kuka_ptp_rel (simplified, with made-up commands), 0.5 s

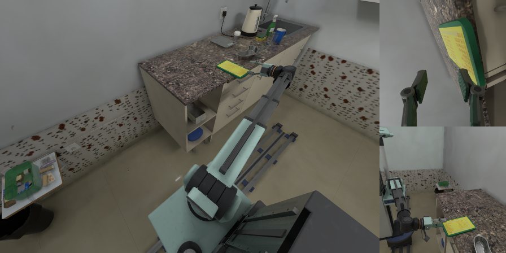R joints 79 94 155 171 77 -82 24, 425 -759 485, 97 4 -22, -22 31 -92, 50. Torso joints 489. Base. Camera 12 123 976, 47 -39 -80, -64 -77 0

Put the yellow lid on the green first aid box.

PTP_REL {A1 2.53, A2 -2.96, A3 0.0, A4 -0.2, A5 7.14, A6 -2.86, A7 -13.86}
